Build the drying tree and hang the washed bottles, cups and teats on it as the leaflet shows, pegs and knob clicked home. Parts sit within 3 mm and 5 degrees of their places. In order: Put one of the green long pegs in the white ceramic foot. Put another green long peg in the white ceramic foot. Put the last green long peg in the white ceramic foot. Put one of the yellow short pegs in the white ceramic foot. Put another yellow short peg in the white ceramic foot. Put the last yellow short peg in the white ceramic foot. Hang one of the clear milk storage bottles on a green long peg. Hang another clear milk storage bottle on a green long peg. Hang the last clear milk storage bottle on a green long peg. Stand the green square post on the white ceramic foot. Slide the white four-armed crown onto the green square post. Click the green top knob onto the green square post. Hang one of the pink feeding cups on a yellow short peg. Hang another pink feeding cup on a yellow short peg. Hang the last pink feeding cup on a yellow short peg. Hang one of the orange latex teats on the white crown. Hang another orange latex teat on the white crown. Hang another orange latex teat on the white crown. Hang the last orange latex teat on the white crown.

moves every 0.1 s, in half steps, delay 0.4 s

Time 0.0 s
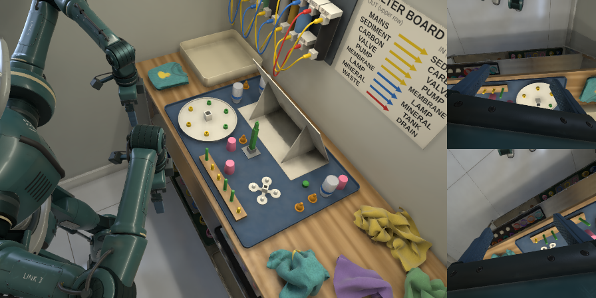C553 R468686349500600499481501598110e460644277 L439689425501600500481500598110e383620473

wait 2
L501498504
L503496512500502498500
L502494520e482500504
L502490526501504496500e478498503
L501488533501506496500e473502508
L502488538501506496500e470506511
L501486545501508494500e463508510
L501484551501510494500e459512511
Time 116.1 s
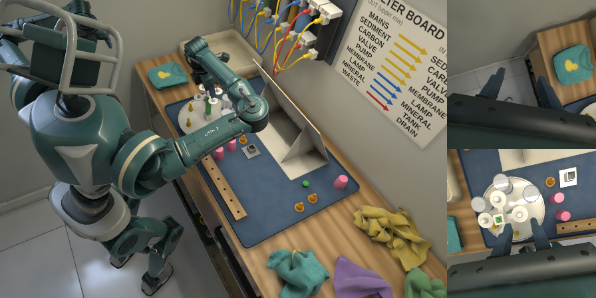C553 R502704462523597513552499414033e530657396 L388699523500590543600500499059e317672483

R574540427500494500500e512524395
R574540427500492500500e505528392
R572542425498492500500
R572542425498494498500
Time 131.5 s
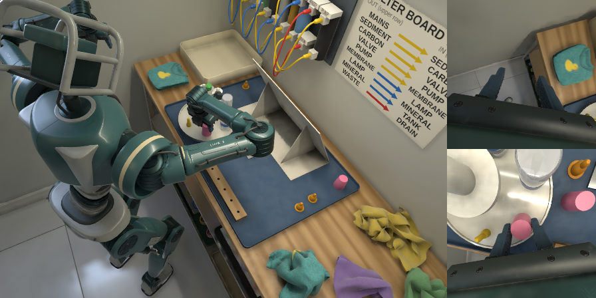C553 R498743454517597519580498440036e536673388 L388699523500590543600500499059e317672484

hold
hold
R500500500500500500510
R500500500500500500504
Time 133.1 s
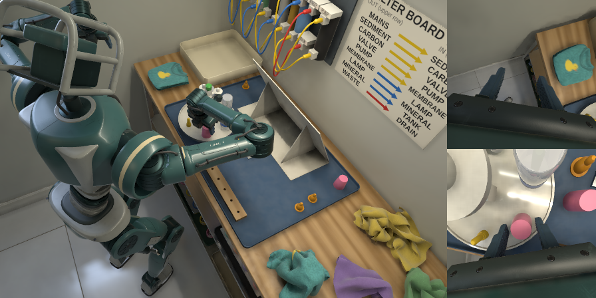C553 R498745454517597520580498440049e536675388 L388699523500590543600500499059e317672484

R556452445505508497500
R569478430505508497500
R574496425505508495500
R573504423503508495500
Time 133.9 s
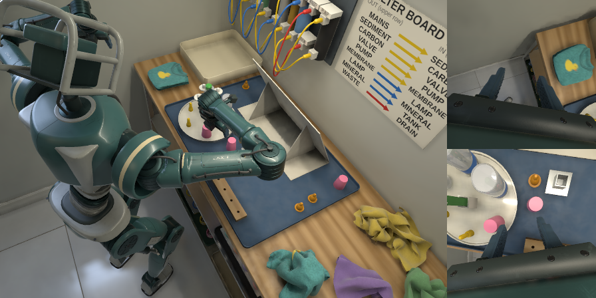C553 R513730439521595523576499435055e541669363 L388699523500590543600500499059e317672484

R584508435505508495500
R587506440505510495500
R591506446503510493500
R596508453503508493500
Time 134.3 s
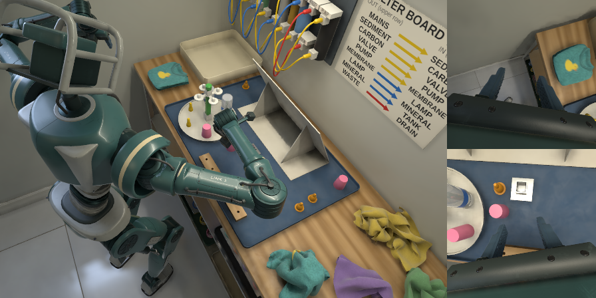C553 R529732422526593525571499430055e537673337 L388699523500590543600500499059e317672483

R600508462505508495500
R602508468505508495500
R603508476505510493500
R605508484505510493500
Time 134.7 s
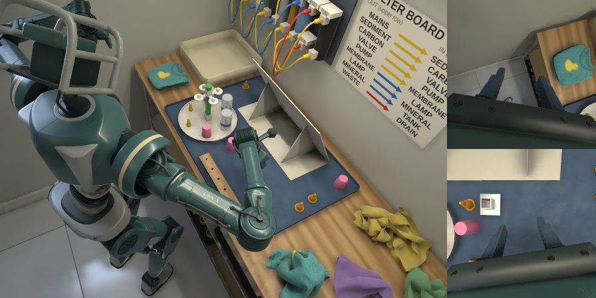C553 R547734409531592526566499425055e530676320 L388699523500590543600500499059e317672483

R607508491505508493500
R606506500505508493500
R605506504505508493500
R606506506503510493500
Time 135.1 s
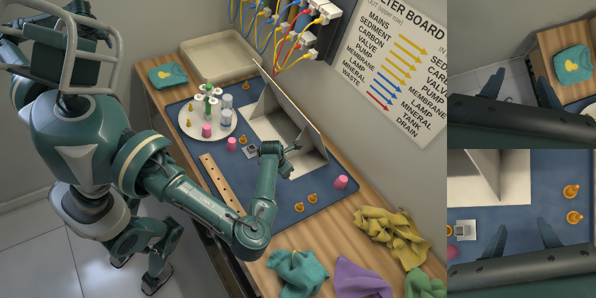C553 R569735401536589527561500421055e527676316 L388699523500590543600500499059e317672483

R608504507503510493500
R606506510505508493500e528494564 Le500500498
R604506508505508493500e529496569
R598502508505508493500e526502574
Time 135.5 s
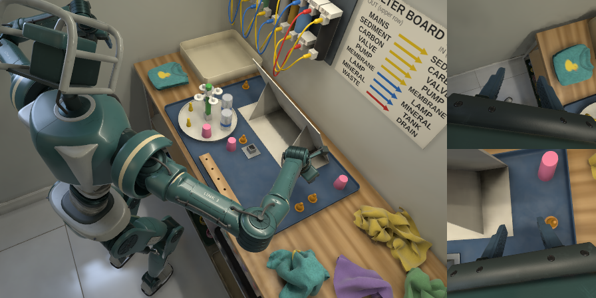C553 R592737400541587528557500418055e531676322 L388699523500590543600500499059e317672483

R575504506503506495500e518506564
R553502507501504496500
R526500505
R507500505
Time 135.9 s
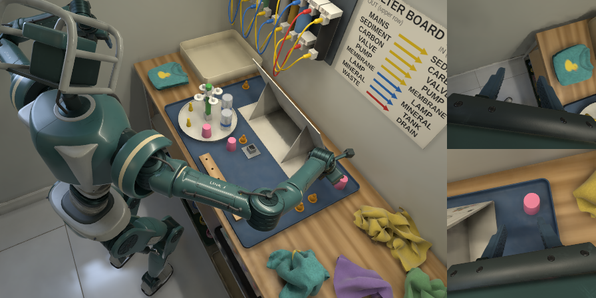C553 R618739401547584527550500414055e538676340 L388699523500590543600500499059e317672484

R500500502
hold
R500502502
R500518500
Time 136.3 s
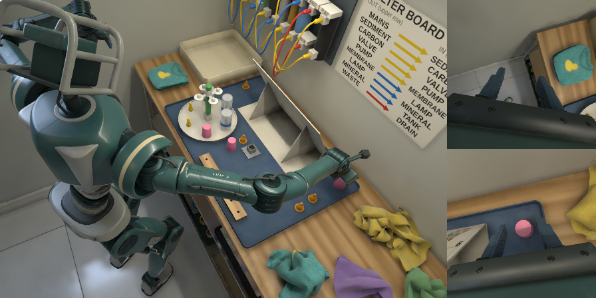C553 R628739402550582527548500412055e540677346 L388699523500590543600500499059e317672484

R500536498
R500542498
R500536500
R500520500
hold
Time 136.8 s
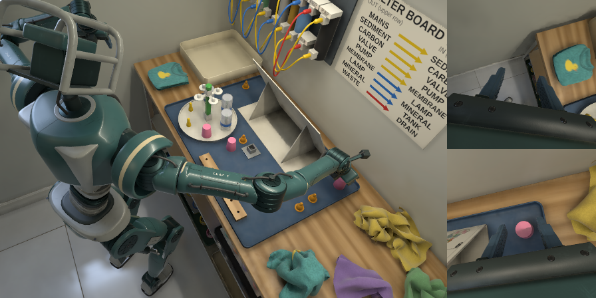C553 R628740402550582527548500412055e540677347 L388699523500590543600500499059e317672484

hold
R500500500500500500471
hold
hold
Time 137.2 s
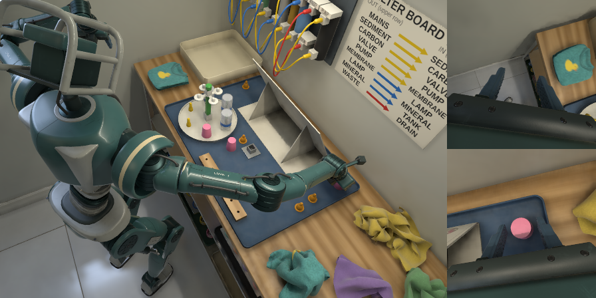C553 R628748402550582527548500412055e540680349 L388699523500590543600500499059e317672484

hold
hold
hold
hold
hold
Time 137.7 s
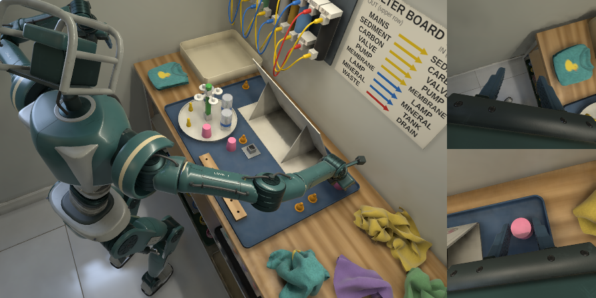C553 R628748402550582527548499412036e540680349 L388699523500590543600500499059e317672484

R492490502
R480482502502500500500
R458482503503500497500
R434486506503500495500
R411490513505500493500
R397490518507498492500
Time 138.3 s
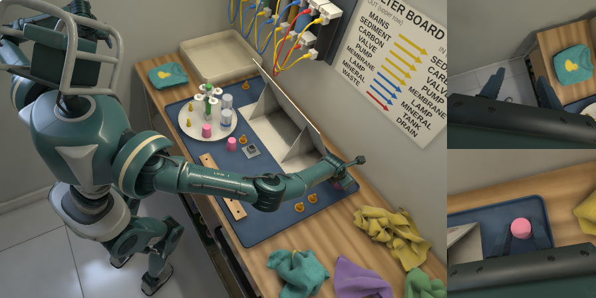C553 R627747402550582527548500412035e540680348 L388699523500590543600500499059e317672484

R392488521505498493500
R393488525503500493500
R396488531503500495500
R397486534
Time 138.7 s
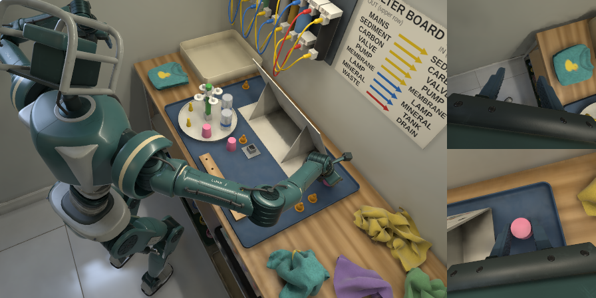C553 R611744404554579529548499412035e535677332 L388699523500590543600500499059e317672484

R398484538
R397484543
R399484546e517494529
R402484548500498502500e519492541
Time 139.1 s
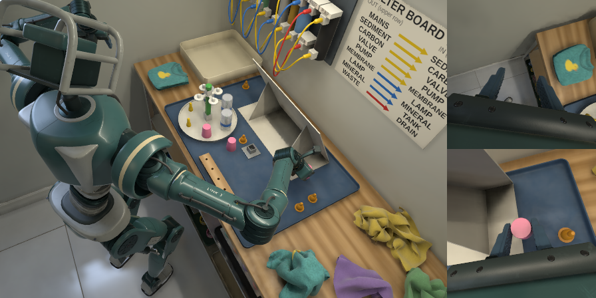C553 R591741409558575531548499412035e533677326 L388699523500590543600500499059e317672484

R402482548e521492551
R400482548498498502500e520494563
R402480548e520490575
R402482548e521488586
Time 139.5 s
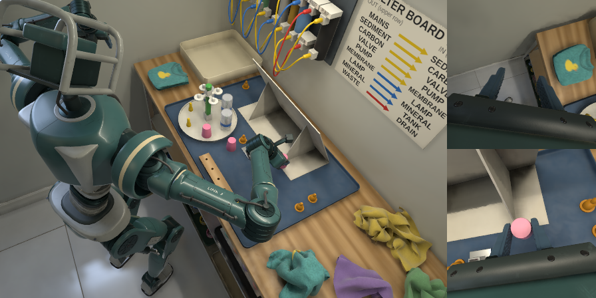C553 R569737418558575531548499412035e534677329 L388699523500590543600500499059e317672484

R402482548498500502500e516488595
R402484548e510490604
R400482550498498502500e502490612
R400482550e491492619
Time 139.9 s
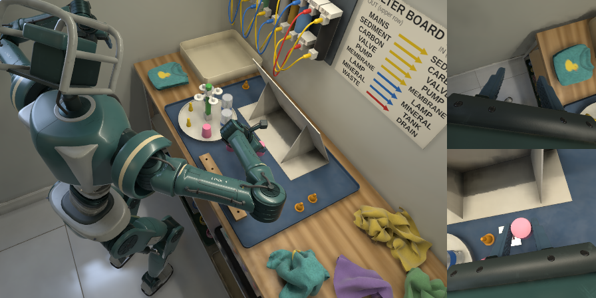C553 R548733428557576531549499413035e539675342 L388699523500590543600500499059e317672484

R400486550e481492621 Le498496498
R403488552e469496623
R403492554498500502500e460498619
R404498556e453504613
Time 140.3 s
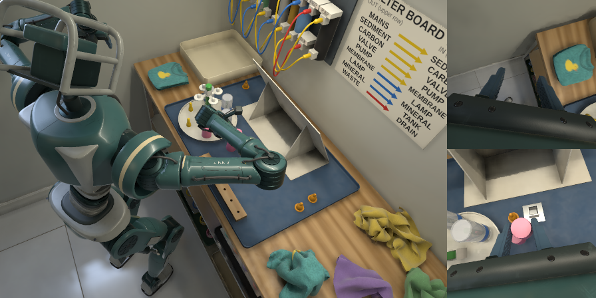C553 R526729439556577531550499413035e541672364 L388699523500590543600500499059e317672484

R409504563499500504500e439492607
R417510569e431482599
R430512583499500504500
R444510592499502504500
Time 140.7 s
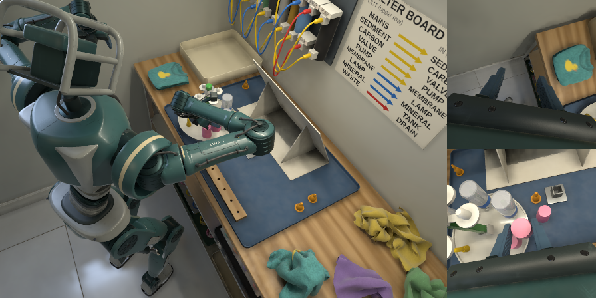C553 R505726450556577531550498413035e535671391 L388699523500590543600500499059e317672483

R459508597499504504500
R472506596497502505500
R484504579499500506500
R496502556501500504500
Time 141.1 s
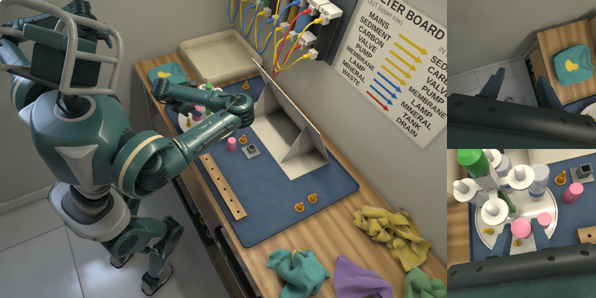C553 R487728466555578529549498413035e521670412 L387699523500590543600500499059e317672483

R502500530
hold
hold
hold
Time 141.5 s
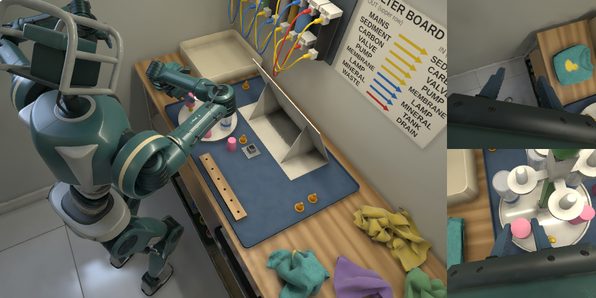C553 R480729485552581526547498412035e509673423 L387699523500590543600500499059e317672483

hold
R500516502
R500534502
R500548500
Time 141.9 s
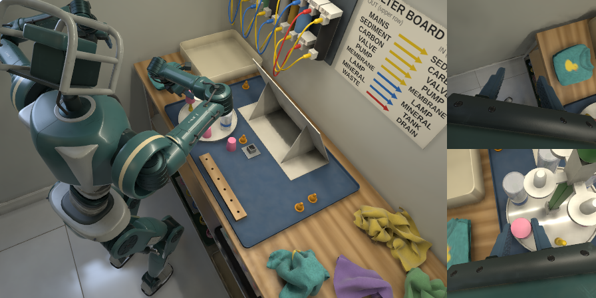C553 R480729489552581526547499412035e507673425 L388699523500590543600500499059e317672483

R500552500498500502500
R500546500
R500530500
R500520500
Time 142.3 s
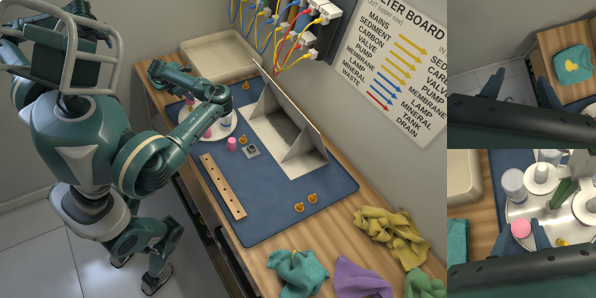C553 R481733489552581526547499412035e506675425 L388699523500590543600500499059e317672483

R500512500
R500506500
hold
hold
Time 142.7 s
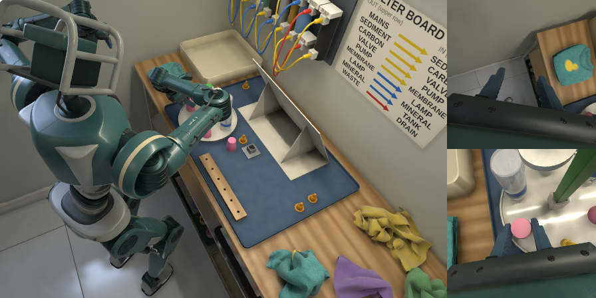C553 R481742489551582526547498412035e506680425 L388699523500590543600500499059e317672483

R500502500
R500500500500500500510
R500500500500500500504
R500500500500500500508
hold
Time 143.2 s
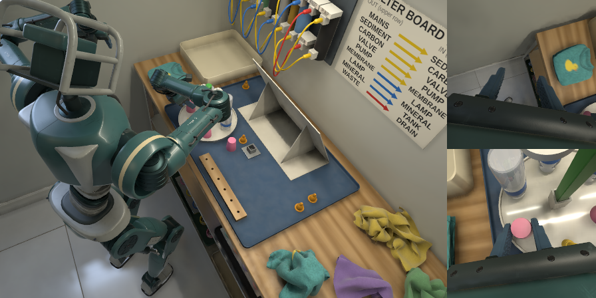C553 R481743489551582526547498412035e506681425 L388699523500590543600500499059e317672483

hold
hold
hold
hold
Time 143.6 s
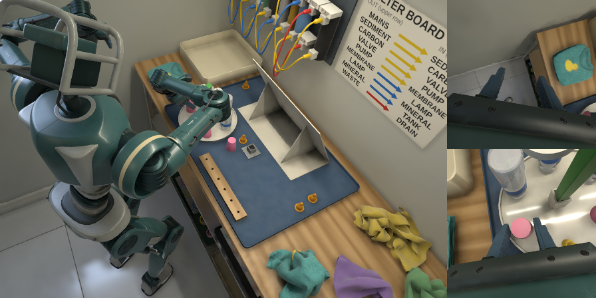C553 R481744489551582526547498412047e505681425 L388699523500590543600500499059e317672483

R500480500
R502458498
R499440476500500502500
R497440449499500504506e532460477
R507454427497500505500
R520472412495500507500
